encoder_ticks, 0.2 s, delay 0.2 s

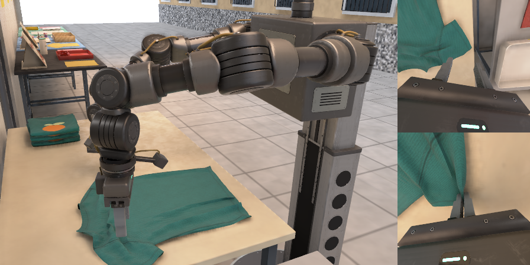R joints 86 3 -123 46 -62 19 -108, 649 -154 18, 0 0 -100, 92 -38 0, 5. L joints 97 25 -115 58 -74 17 -69, 650 324 132, 0 0 -100, 23 97 0, 50. Torso joints 750. Base. Camera 701 972 583, -30 -88 -36, -95 31 1
3026,2079,652,2573,1338,2265,817,5,3153,2328,735,2708,1206,2246,1265,50,750,0,0,2048

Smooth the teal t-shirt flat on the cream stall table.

3027,2078,652,2572,1338,2266,816,44,3153,2327,735,2707,1206,2246,1265,50,750,0,0,2048
